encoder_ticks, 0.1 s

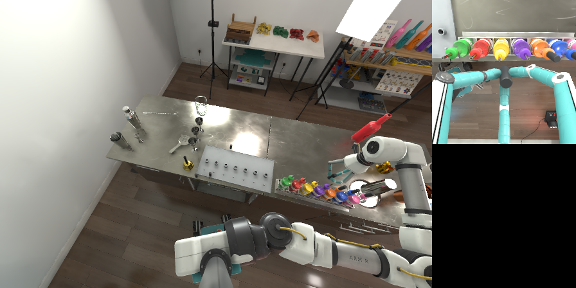R joints 77 120 -68 99 -82 100 -54, 203 -638 346, 0 1 -100, -82 -57 -1, 12, tips 0 -11 199, 13 8 199, -10 6 199. Torso joints 539. Base. Camera 35 -25 1147, 49 -8 -87, -17 -98 -1
2929,3411,1273,3174,1116,3182,1433,12,0,-11,199,13,8,199,-10,6,199,539,0,0,2048

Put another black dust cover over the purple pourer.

2933,3425,1237,3111,1098,3159,1352,0,0,-4,196,2,1,195,0,2,196,539,0,0,2048
